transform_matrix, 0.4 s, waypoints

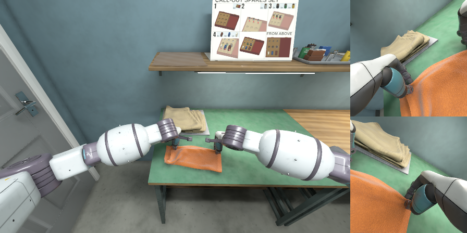R 698 -237 806, -1 0 -100, 98 -21 -1, 3, tips 22 48 151, 30 71 153, 6 72 153. L 735 -3 805, 0 0 -100, -99 14 0, 6, tips 21 -43 153, 30 -69 155, 6 -71 155. Base. Head 0 37. Camera 223 0 1403, 80 0 -60, 0 -100 0
right matrix: 0.213 0.977 -0.006 0.698 0.977 -0.213 -0.001 -0.237 -0.003 -0.006 -1.000 0.806; gripper: 0.003; thumb: 0.022 0.048 0.151; index: 0.030 0.071 0.153; middle: 0.006 0.072 0.153
left matrix: -0.136 -0.991 0.000 0.735 -0.991 0.136 -0.003 -0.003 0.003 0.000 -1.000 0.805; gripper: 0.006; thumb: 0.021 -0.043 0.153; index: 0.030 -0.069 0.155; middle: 0.006 -0.071 0.155
base: 0.000 0.000 0.000
head: 0.000 0.648

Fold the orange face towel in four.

right matrix: 0.213 0.977 -0.020 0.697 0.977 -0.213 -0.002 -0.237 -0.006 -0.019 -1.000 0.806; gripper: 0.000; thumb: 0.023 0.057 0.148; index: 0.030 0.064 0.151; middle: 0.006 0.068 0.152
left matrix: -0.136 -0.991 -0.014 0.733 -0.991 0.137 0.000 -0.002 0.002 0.014 -1.000 0.803; gripper: 0.000; thumb: 0.021 -0.050 0.154; index: 0.030 -0.062 0.154; middle: 0.006 -0.062 0.155
